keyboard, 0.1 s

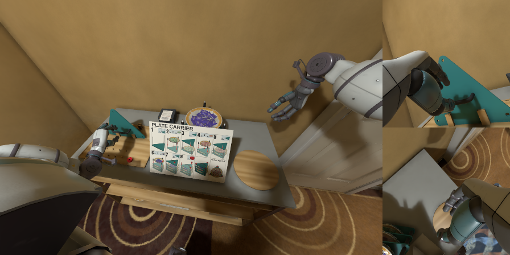R 422 417 508, -71 70 -8, 70 71 4, 44, tips 22 26 153, 30 90 154, 6 90 154. L -451 565 502, 0 60 80, 20 78 -59, 36, tips 22 -30 154, 29 -86 155, 6 -86 154. Base. Head 22 46. Camera 709, 0 72 70, 100 0 0

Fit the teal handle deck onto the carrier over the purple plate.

R> x1 L> a2 f3 i2 e3 j2
